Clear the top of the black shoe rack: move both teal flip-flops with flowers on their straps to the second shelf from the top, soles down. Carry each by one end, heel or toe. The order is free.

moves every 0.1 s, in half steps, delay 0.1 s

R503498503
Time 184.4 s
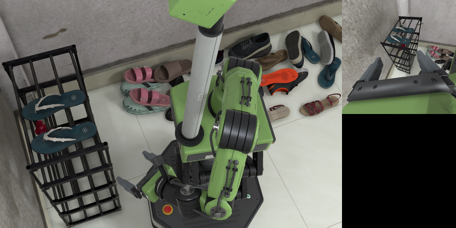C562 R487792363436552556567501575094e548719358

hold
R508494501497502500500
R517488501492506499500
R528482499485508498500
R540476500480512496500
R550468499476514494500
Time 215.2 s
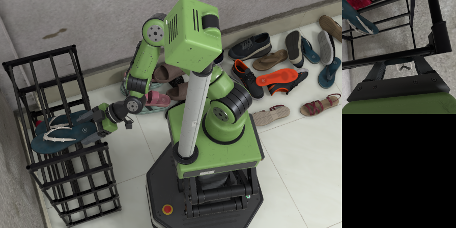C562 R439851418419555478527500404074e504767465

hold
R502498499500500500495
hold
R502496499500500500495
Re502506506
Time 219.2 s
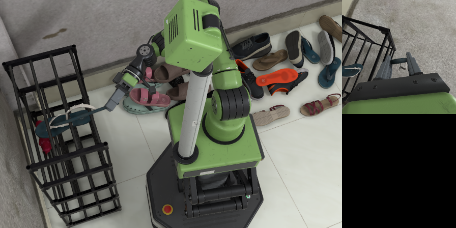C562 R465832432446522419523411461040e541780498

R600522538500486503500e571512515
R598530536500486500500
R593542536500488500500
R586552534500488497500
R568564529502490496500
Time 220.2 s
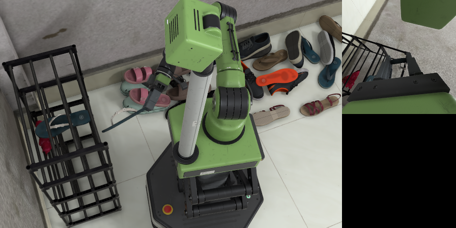C562 R494861446460525412525411463040e558794503

R414546472503508497500
R406536468502510499500
R400528468502510499500
R400524468502512499500
R399522469502514499500
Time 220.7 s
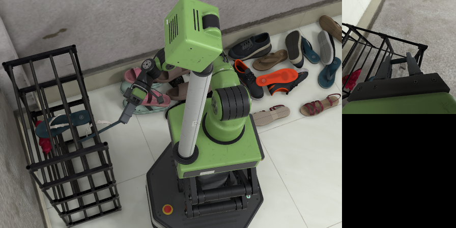C562 R470872438454528415521411460040e541809501

R400524471503514497500
R401528472505514496500
R408534474506516495500
R422538481509516495500
R439538485514514498500
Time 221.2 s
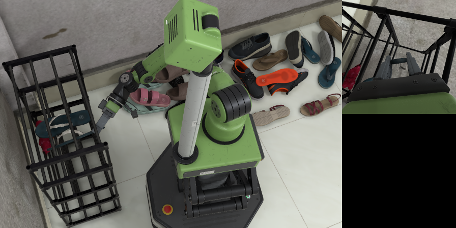C562 R442883430445534424511412454040e521821490

R460534490520508504500
R478526493526504509500
R493520495530500513500
R502516496532498515500
R506514495533496516500
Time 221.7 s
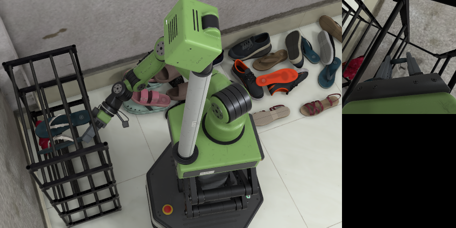C562 R436891428439545435516426434040e514819485

R506512495534496518500
R505512496534496518500e489490494
R503510495533498516500e493494495
R505510496533498516500e492496494
R503512497533498516500e484496488
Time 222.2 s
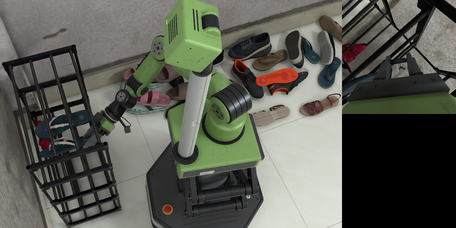C562 R437894427433554449528454416040e512816484

R503512497533498516500e483500486
R503510497533498519500
R504512499531498518500
R502510499530500516500
R502510499529500515500
